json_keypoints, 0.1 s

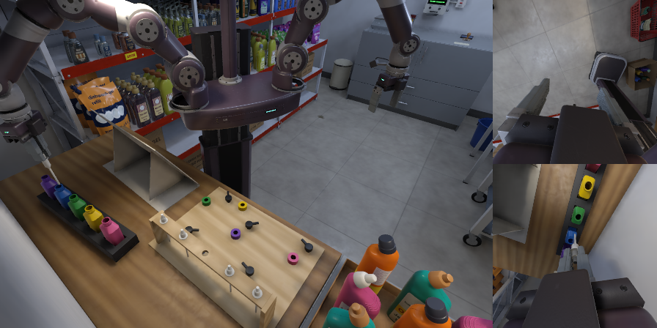R 76 -641 281, 1 1 -100, 89 -46 0, 13. L 238 498 296, 0 0 -100, 0 -100 0, 94. Base. Camera 881 -333 762, -71 30 -64, 39 92 1
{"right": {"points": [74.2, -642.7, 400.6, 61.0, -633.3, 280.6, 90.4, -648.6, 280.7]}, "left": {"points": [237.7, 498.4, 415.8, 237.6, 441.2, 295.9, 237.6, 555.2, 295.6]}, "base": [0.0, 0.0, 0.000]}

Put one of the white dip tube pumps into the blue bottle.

{"right": {"points": [47.0, -657.6, 388.4, 38.1, -652.4, 268.4, 55.9, -661.5, 268.3]}, "left": {"points": [237.7, 498.2, 415.8, 237.6, 441.1, 295.9, 237.6, 555.1, 295.7]}}
